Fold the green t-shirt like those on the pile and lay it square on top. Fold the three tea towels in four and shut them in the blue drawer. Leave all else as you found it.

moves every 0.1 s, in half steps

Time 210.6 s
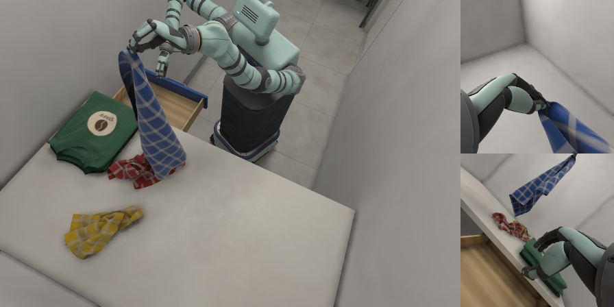C563 R441741472488581442482441421044t513511604i517568605m504568605e457708588 L456605366419535453530594518000t513465605i517458605m504460604e542668409

R506450437497486501500
R508444433497484501500e460498442
R509444432497482501500
R510444430497482501500
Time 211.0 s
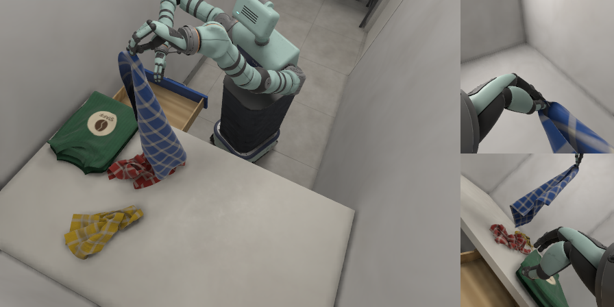C563 R442730457494580440492440421044t513511604i517568605m504568605e449706575 L456606365419535453530594518000t513465605i517458605m504460604e542668409

R509446432497484501500
R508456447497488501500
R506470466497492501500
R506482485
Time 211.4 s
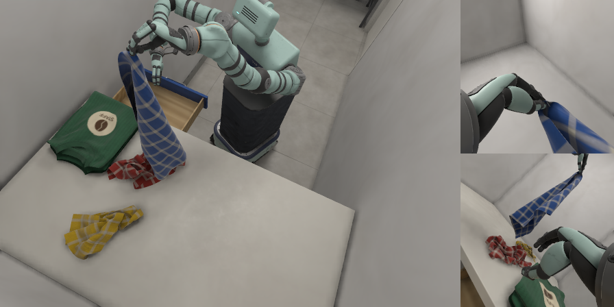C563 R443722445500579439500439421044t513511604i517568605m504568605e444706564 L456606365419535453530594518000t513465605i517458605m504460604e542668409

R504492498499498502500
hold
hold
hold
hold
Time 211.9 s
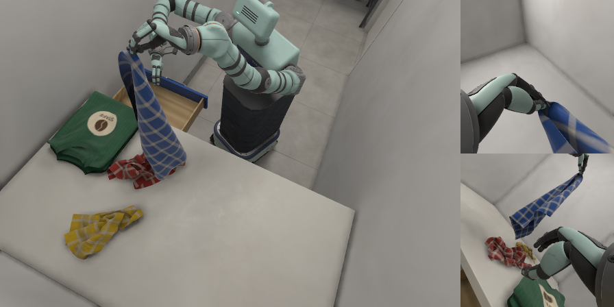C563 R443721445500579438501438421044t513511604i517568605m504568605e444706563 L456605365419535453530594518000t513465605i517458605m504460604e542668409

R504496500
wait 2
R503498490498502492500t500503500i500498500m500498500
R503498479497502482500t500505500i500497500m500499500
R502498469495502476500t501516498i500490499m500495500
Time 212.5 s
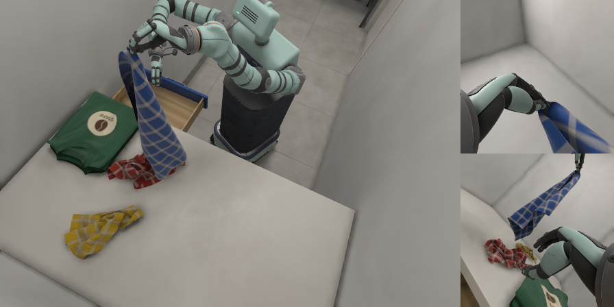C563 R443721443505578437496437422041t513513604i517566605m504567605e443707561 L456605365419535453530594518000t513465605i517458605m504460604e542668409

R502500464494502471500t500502500i500499500m500499500
R503500463493502468500t500497500i500501500m500498500
R503498463491502467500
R503500463492502470500
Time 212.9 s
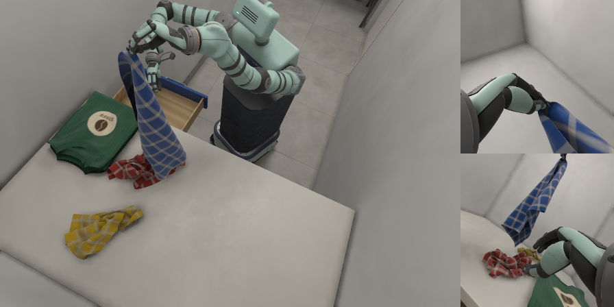C563 R443721434522571433480436426036t513516604i517564605m504565605e441713554 L456605365419535453530594518000t513465605i517458605m504460604e542668409

R503500463492504470500
R505500464493504468500
R505500464493502468500
R503502463493502468500
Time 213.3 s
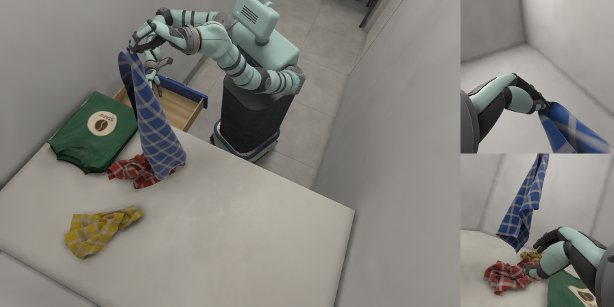C563 R444722426537560429464439429038t513514604i517565605m504564605e440718546 L456605365419535453530594518000t513465605i517458605m504460604e542668409

R503500463493504468500
R505500464492504470500
R505500464492502470500
R505502464491502467500
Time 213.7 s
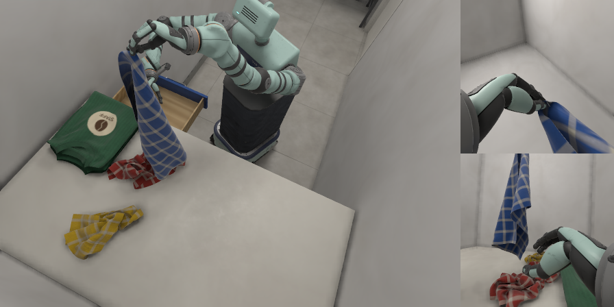C563 R444722417549545425448446433038t513514604i517565605m504564605e440724538 L456605365419535453530594518000t513465605i517458605m504460604e542668409

R505502464491504467500
R505500464493504468500
R506500462493502468500
R506500462492502470500
